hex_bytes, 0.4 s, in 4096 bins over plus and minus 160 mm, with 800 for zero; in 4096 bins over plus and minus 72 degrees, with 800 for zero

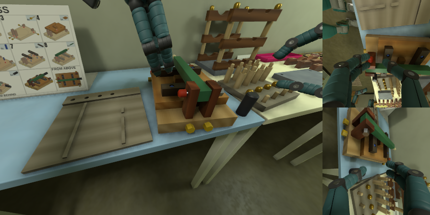R 259 82 224, -59 52 62, -13 -81 57, 44, tips 0 -31 145, 12 30 147, -12 31 147. L -2 70 224, 26 96 3, -13 0 99, 27, tips 0 23 146, 12 -22 147, -12 -22 147. Base. Head 0 40. Camera 242, 0 64 77, 100 0 0

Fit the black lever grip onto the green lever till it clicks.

79E76D81575C7D99C5A52800800800800800800800800800800800800800800800C8D800800800800800800800800800800800800800800
